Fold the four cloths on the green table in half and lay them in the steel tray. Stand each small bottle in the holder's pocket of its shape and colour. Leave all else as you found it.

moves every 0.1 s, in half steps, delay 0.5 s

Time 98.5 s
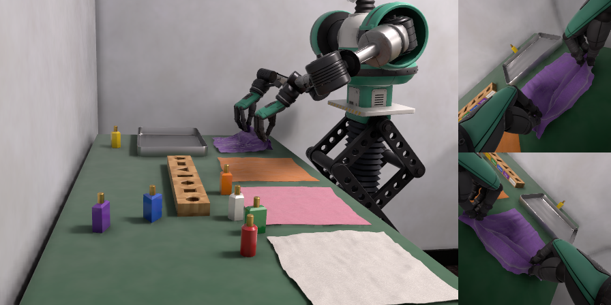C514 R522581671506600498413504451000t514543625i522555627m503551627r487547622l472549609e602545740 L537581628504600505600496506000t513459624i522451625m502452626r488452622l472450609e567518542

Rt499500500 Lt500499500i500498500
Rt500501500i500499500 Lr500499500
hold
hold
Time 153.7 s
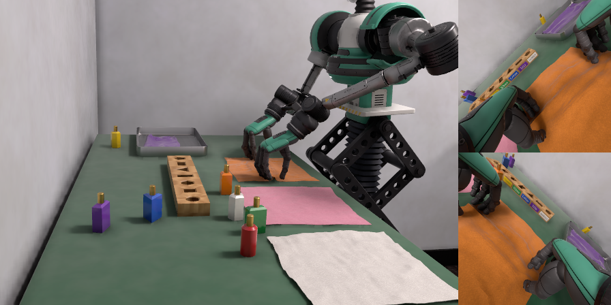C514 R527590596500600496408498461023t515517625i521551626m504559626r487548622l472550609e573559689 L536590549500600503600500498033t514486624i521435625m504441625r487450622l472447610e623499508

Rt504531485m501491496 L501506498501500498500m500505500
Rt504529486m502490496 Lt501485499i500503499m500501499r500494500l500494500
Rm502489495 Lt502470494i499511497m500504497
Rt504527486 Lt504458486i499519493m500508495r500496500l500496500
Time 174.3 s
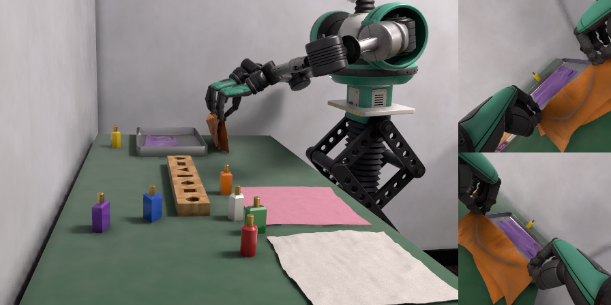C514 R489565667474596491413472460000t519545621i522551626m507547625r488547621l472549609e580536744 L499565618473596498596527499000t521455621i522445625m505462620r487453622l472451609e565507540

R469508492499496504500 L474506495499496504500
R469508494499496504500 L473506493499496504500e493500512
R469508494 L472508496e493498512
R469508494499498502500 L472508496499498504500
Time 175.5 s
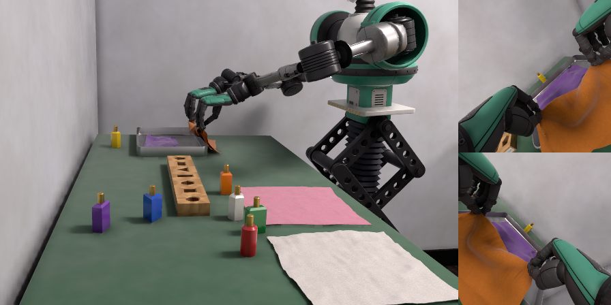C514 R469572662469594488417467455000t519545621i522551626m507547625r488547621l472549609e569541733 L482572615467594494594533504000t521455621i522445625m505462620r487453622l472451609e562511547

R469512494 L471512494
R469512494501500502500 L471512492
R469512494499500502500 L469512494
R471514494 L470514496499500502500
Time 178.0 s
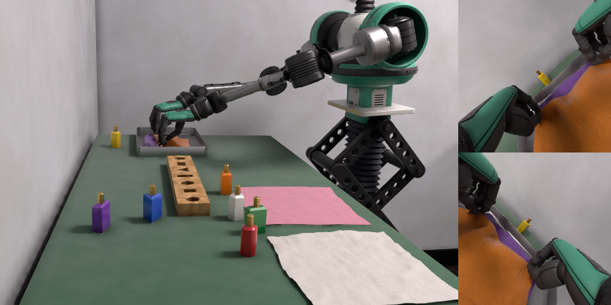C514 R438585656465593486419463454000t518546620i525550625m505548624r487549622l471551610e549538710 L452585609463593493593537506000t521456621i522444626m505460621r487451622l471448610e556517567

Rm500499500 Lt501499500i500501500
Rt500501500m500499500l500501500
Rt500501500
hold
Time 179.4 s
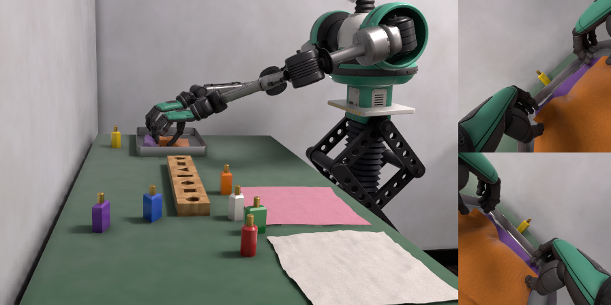C514 R438584657465593486419463454026t515526625i521567625m504567625r487568621l472570609e549538710 L452585609463593493593537506027t515474624i521433625m504432625r488432622l473431610e556517567

R529472506504506486500 L523472508502510487500
R538478508505508482500 L530480510503514482500
R541486511505506482500 L532486512503514480500
R536492508504506486500e507494523 L527492509502512485500
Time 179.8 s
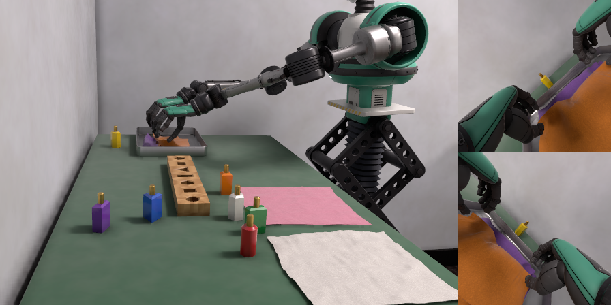C514 R438579657465593486419463454026t515526625i521567625m504567625r487568621l472570609e550538712 L452580610463593493593537506027t515474624i521433625m504432625r488432622l473431610e556515565

R527494507503504489500 L521492507503508489500e499482488
R516496504 L512496505502504493500
hold
hold
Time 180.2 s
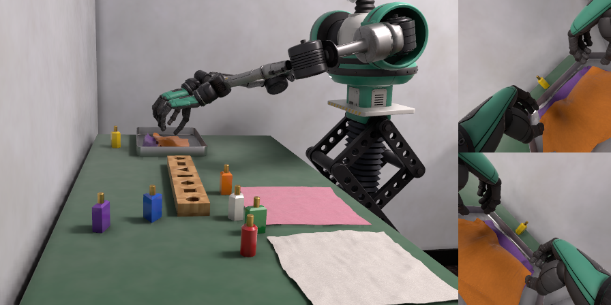C514 R445574658474596490414472457026t515526625i521567625m504567625r487568621l472570609e551537716 L458574612472596497596528499027t515474624i521433625m504432625r488432622l473430610e556510559

hold
hold
hold
Lt504498500i500496501m500499500
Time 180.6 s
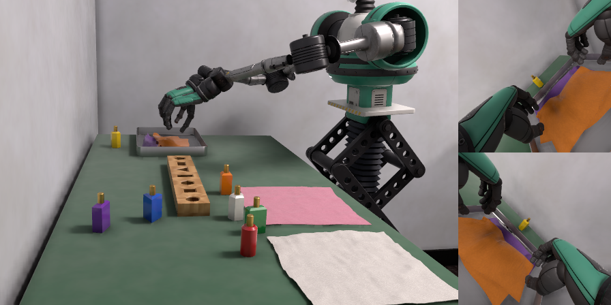C514 R451573660480598493412479458026t515526625i521567625m504567625r487568621l472570609e552536720 L462573613479598500598521494027t515474624i521433625m504432625r488432622l473430610e556507556

Lt527487498i502477500m500488503r499495501l500499500
Lt546467486i504450491m500458502r498473502l497492500
Lt546450469i505440479m500430487r496445493l492472495
Lt521442457i504453477m500434477r496435478l490460486
Lt494451462i502473481m501462479r497456478l492462481
Li501489490l495475481
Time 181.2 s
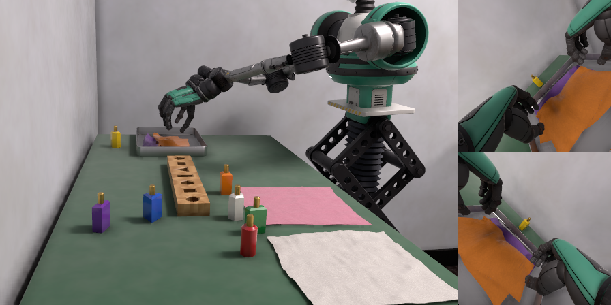C514 R450573660480598492412479458026t515526625i521567625m504567625r487568621l472570609e552536720 L462573613479598500598521494027t518473624i521430626m504432626r488432622l473430610e556507556

Lt493490492i499500499m500499499l498488489
Lt498506505i493523518m499517511r501507506l499497497
Lt495521512i490552526m499570515r502544518l502520513
Lt485534512i493576519m501597482r506587500l510562512
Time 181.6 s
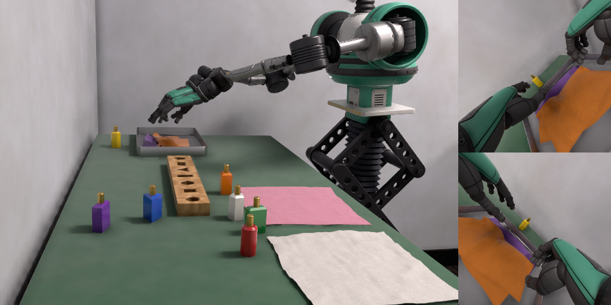C514 R450573660480598492412479458026t515526625i521567625m504567625r487568621l472570609e552536720 L462573613479598500598521494036t567408583i526362603m504354609r483363606l463391598e556507556

Lt473543503i498565505m503578455r506586462l516577482
Lt473538495m502534458r504552450l513556459
Lt480525494i500512497l509521465
Lt489512496m500502493r501502490l503502486
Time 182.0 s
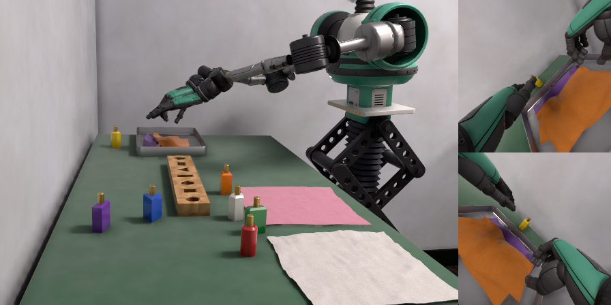C514 R450573660480598492412479458026t515526625i521567625m504567625r487568621l472570609e552536720 L462573613479598500598521494017t558401579i522375614m504364616r483365607l461380588e556507556

Lt495503497i499499500m500500495r501500494l501500495
Rt504502500i500505501m500501500 Lt497502498i500503499l500499496
Rt528515497i501519501m500512503r500505501l500501500 Li501504499
Rt547534485i503549492m500544502r499523503l497511499
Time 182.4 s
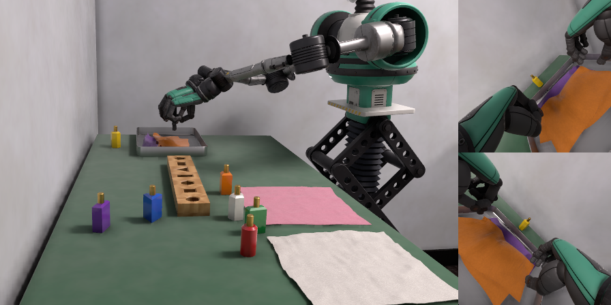C514 R450573660480598492412479458026t515526625i521567625m504567625r487568621l472570609e552536720 L462573613479598500598521494000t530448584i517449625m506456580r489459575l477461570e556507556

Rt546551468i505561479m500563493r497553493l491530494 Li500501500
Rt520558457i504550475m501568475r496565478l489543484
Rt495547463i502525482r497549475l492536482
Ri501510491m501519484r498524482l497521484
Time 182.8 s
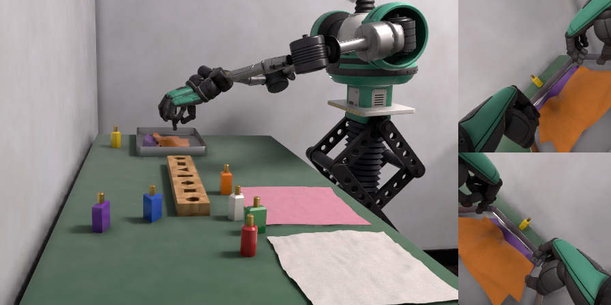C514 R450573660480598492412479458027t518527625i521570626m504568625r487568622l472570609e552536720 L462573613479598500598521494000t522455580i517451625m506456574r490460567l478461560e556507556

Rt491509495i499500501m500503496
Rt497494505i494478517m499478515r500493506l500499500
Rt495479512i490445527m499428518r502456521l502480511
Rt485466512i493422520m501401485r505412504l509441507
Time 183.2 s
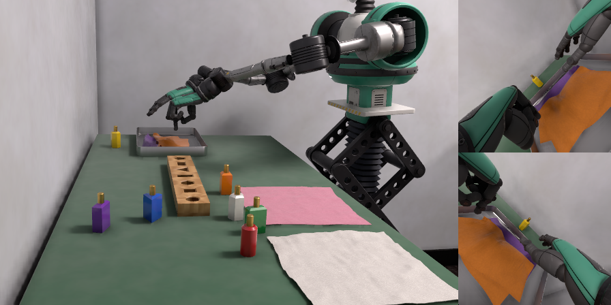C514 R450573660480598492412479458038t570586588i526635606m504642614r484630611l462607600e552536720 L462573613479598500598521494000t521455580i517452624m506456574r490460567l477461560e556507556

Rt472457502i498433506m502422454r507412465l515426478
Rt470462494i500460497m503465454r506445450l512447457
Ri501486497m501493478r503484466l509481462
Rt490491496i500495498m500499494
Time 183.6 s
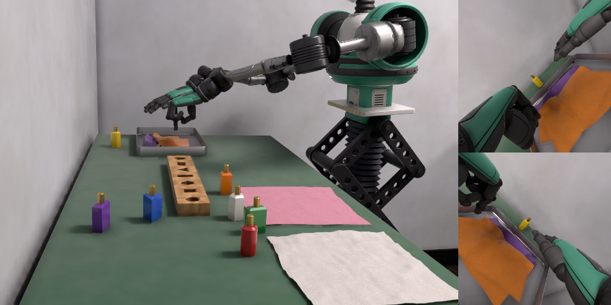C514 R450573660480598492412479458018t557599580i522627613m504637615r483638604l462616593e552536720 L462573613479598500598521494000t521456580i517452624m506456574r490460567l477461560e556507556

Rt497498498m500500498r500500494
R502502501502500499500t498498499 L499502496498500499500
R504506505506502498500i500501500 L499506490495500497500
R507510510509502495500t499500499i500502501 L499510484492498494500
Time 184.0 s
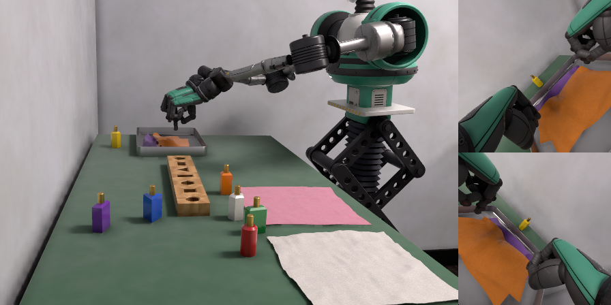C514 R450573660480598492412479458000t526547584i517552626m506544577r490540572l477539564e552536720 L462573613479598500598521494000t521456580i517452624m506456574r490460567l477461560e556507556

R512514513513502494500i500502501 L500516477491498490500
R515520515515502496500t500501499 L501520475488498489500
R515522516515502496500 L501520475487498489500
R513522515515502494500 L500520477489498491500
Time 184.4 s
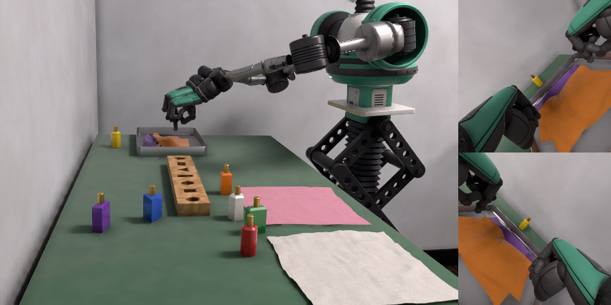C514 R451574660480598494412479458000t522544582i517547624m506544575r490540567l478539560e552536720 L462574613480598499598520494000t521456580i517452624m506456574r490460567l477461560e556507556

R510524512513502494500 L498524480489498491500
R507526509510502497500 L500528485491498492500
R504530507 L501530489
R503528503 L500528494
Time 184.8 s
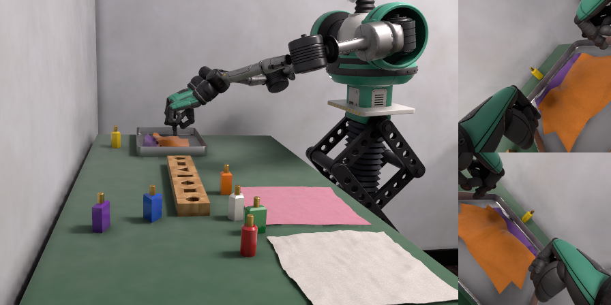C514 R453577663484599503410486458000t521544581i517548625m506544575r490540567l478539560e553536720 L462578607486599491599513494000t521456580i517452624m506456574r490460567l477461560e556507558

R502522501 L501522498
R502514499 L502514499
hold
hold
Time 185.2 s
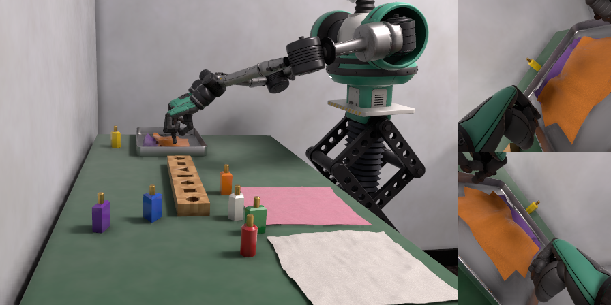C514 R455583666487598512409493458000t521544580i517548625m506544575r490540566l478539560e553537720 L462583603493599484600506494000t521456580i517452624m506456574r490460567l477461560e555508561

hold
hold
R501504502 L501504502
R499508502 L501508502
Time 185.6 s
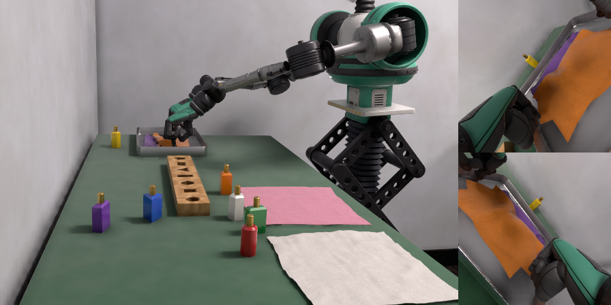C514 R456587666487598512409493458000t521544580i517548625m506544575r490540566l478539560e554538719 L462587603493598484600506494000t521456580i517452624m506456574r490460567l477461560e555511562

R499510502 L501512502
R498508501 L502510501
R500504500 L502506501
hold
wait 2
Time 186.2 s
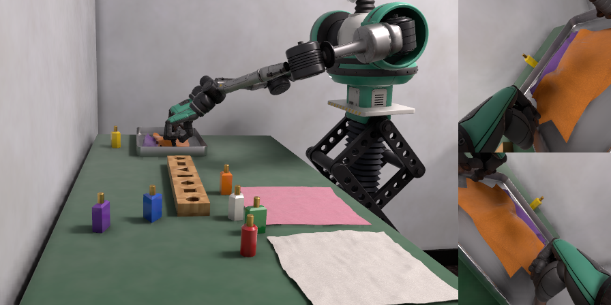C514 R455588667487598512409493459000t521544580i517548625m506544575r490540566l478539560e554538719 L462588603493598484600507494000t521456580i517452624m506456574r490460567l477461560e555512563

Ri499500500 L500502500
L500504500
hold
hold
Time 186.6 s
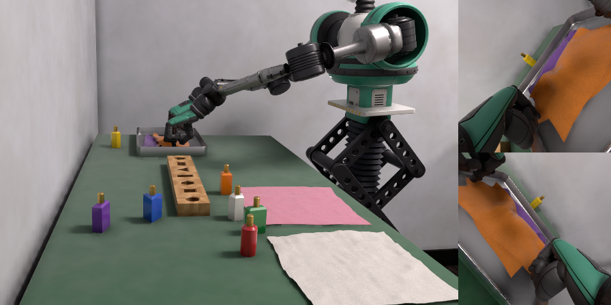C514 R455589667487598512409493458000t521544580i518548625m506544575r490540566l478539560e554538719 L462590603493598484600507494000t521456580i517452624m506456574r490460567l477461560e555512563

R504502501 L505502503
R509502502 L511502503i500499500e500492492
R511502501 L514502504
R513502501 L516500504
R513502501 L516500506
R513502501i500498499 L516500506
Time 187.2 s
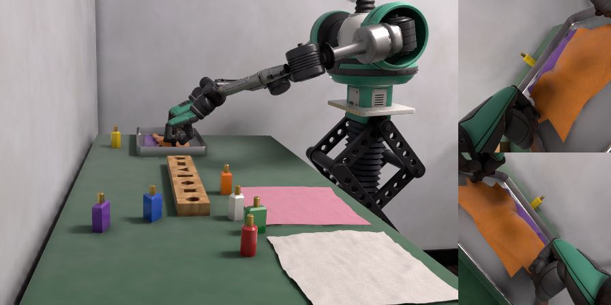C514 R455589667487598512409493458000t521544580i517548625m506544575r490540566l478539560e554538719 L462590603492598484600507494000t521456580i517452624m506456574r490460567l477461560e555513564

R515502500 L516500506
R513502501 L516500506i499497501
R509502502i500498499
Ri500499500 Li499496501
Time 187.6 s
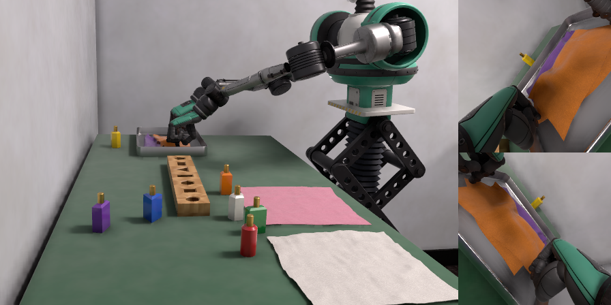C514 R457589667486598512409492458000t521544580i517549625m506544575r490540566l478539560e555539720 L465590604493598484600507494000t521456580i518454624m506456574r490460567l477461560e555512562

hold
Ri500499500
Ri500501500 L500500500i499496501
R500500500 L500494500501500498500
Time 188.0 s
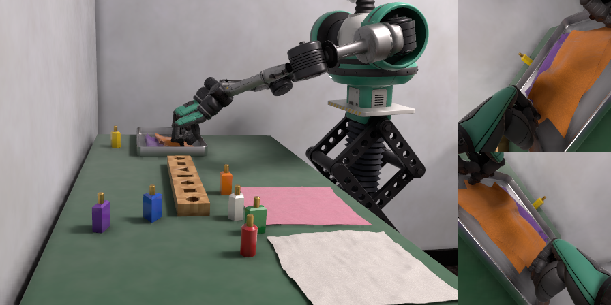C514 R460589667486598512409492458000t521544580i517547624m506544575r490540566l478539560e557539722 L469590605492598484600507494000t521456580i517454624m506456574r490460567l477461560e556511559

Ri499502501 L500486500501500496500i499495502
L501476502500500494500i499496501
L504474505501500489500i500499500
Ri499503501 L507478510502500487500i500502499
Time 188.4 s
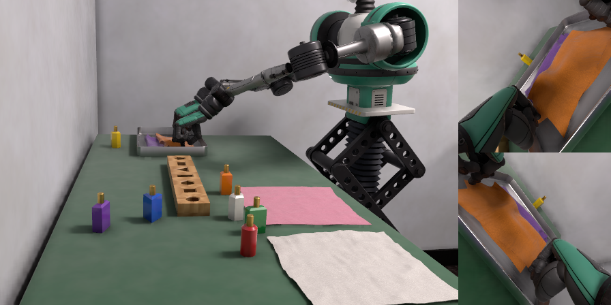C514 R460589667487598512409492458000t521544580i517546624m506544575r490540566l478539560e557539722 L469590606493598484600507494000t521456580i517453624m506456574r490460567l477461560e556511559

Ri499502501 L511484516502500487500i501503499
L516492520503500489500i501503499
L519498524503500489500i500503499
L522500525502500487500
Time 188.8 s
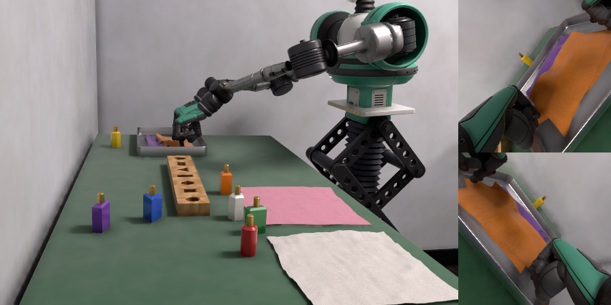C514 R460589667487598512409493458000t521544580i517546624m506544575r490540566l478539560e557539722 L469588606495599485600504495000t521456580i517450625m506456574r490460567l477461560e556510559

L521500523502500487500i500501500
L519504522501500489500e494496514
Ri499500500 L513508517501500489500i500499501
L510512512i500498501
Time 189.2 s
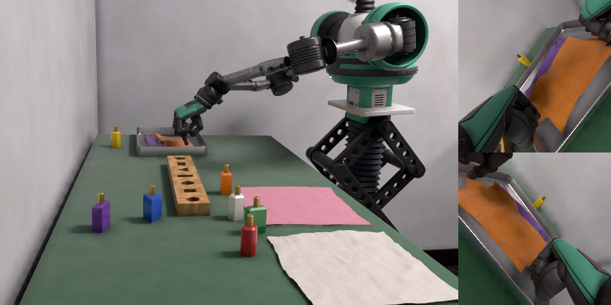C514 R460589667487598512409493458000t521544580i517548624m506544575r490540566l478539560e557539722 L472584609505599487600495494000t521456580i518452624m506456574r490460567l477461560e555508560

L507514509
Ri500501500 L503514503
L500510500
L499506498
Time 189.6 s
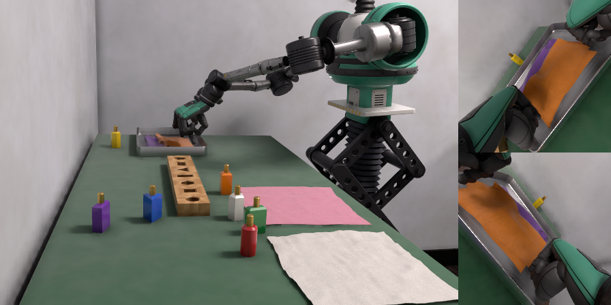C514 R460589667487598512409493458000t521544580i517548625m506544575r490540566l478539560e557540722 L477585614513598488599486494000t521456580i518454624m506456574r490460567l477461560e554508562

L500502500
Ri499503501
hold
L500500500
